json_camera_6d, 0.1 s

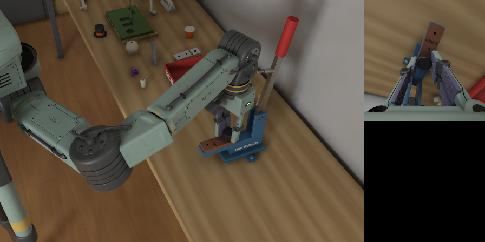R 115 25 1160, -1 71 71, -70 -52 50, 28. Base. Camera 927, 1 -70 -71
{"arm": {"position": [0.115, 0.025, 1.160], "rotation": [-0.718, 0.486, -0.498, -0.696, -0.516, 0.499], "gripper": 0.028}, "base": [0.000, 0.000, 0.000]}

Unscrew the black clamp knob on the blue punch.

{"arm": {"position": [0.116, 0.024, 1.160], "rotation": [-0.265, 0.687, -0.677, -0.964, -0.200, 0.175], "gripper": 0.018}, "base": [0.000, 0.000, 0.000]}
